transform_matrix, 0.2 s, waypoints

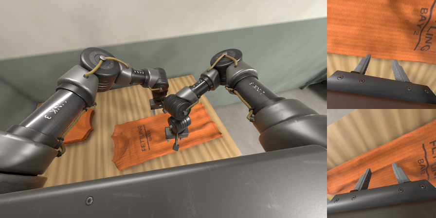R 324 -103 85, 0 0 -100, 4 100 0, 60. L 515 -41 82, -1 1 -100, -5 100 1, 60. Base. Head -8 56. Camera 121 -10 707, 55 -8 -83, -14 -99 0
right matrix: -0.999 0.041 -0.005 0.324 0.041 0.999 0.005 -0.103 0.005 0.005 -1.000 0.085; gripper: 0.060
left matrix: -0.999 -0.049 -0.008 0.515 -0.049 0.999 0.006 -0.041 0.008 0.006 -1.000 0.082; gripper: 0.060
base: 0.000 0.000 0.000
head: -0.141 0.979

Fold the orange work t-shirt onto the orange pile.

right matrix: -1.000 0.006 -0.005 0.327 0.006 1.000 0.005 -0.090 0.005 0.005 -1.000 0.085
left matrix: -0.998 -0.058 -0.008 0.516 -0.058 0.998 0.006 -0.039 0.008 0.006 -1.000 0.083
base: 0.000 0.000 -0.030
head: -0.139 0.979
